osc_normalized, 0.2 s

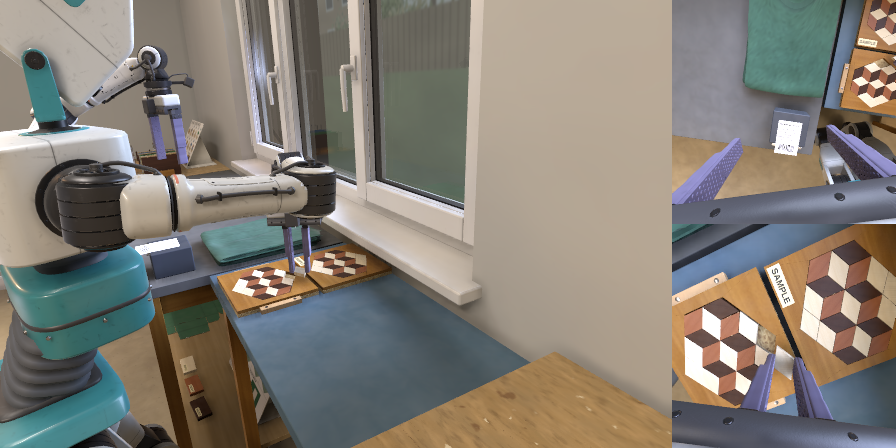R 508 -48 52, -1 0 -100, 66 -75 0, 28. L 399 347 316, 0 0 -100, 0 -100 0, 128. Base. Camera -97 -848 505, 64 69 -33, 72 -69 -6

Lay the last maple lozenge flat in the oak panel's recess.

[-0.008, 0.169, -0.020, 0.002, -0.009, 0.025, 0.72, 0.000, 0.000, 0.000, 0.000, 0.000, 0.000, -1.00, 0.000, 0.000, 0.000]
